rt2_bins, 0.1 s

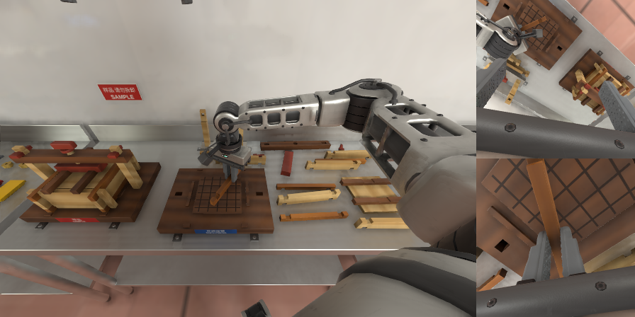R 448 -166 88, 0 -1 -100, 81 59 -1, 13. L 402 -38 504, 0 0 -100, 0 100 0, 110. Base. Head -25 42. Camera 116 -36 486, 67 -32 -67, -42 -91 0

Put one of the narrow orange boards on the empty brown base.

0 132 147 130 128 128 146 255 128 128 128 128 128 128 0 128 128 128 128 128
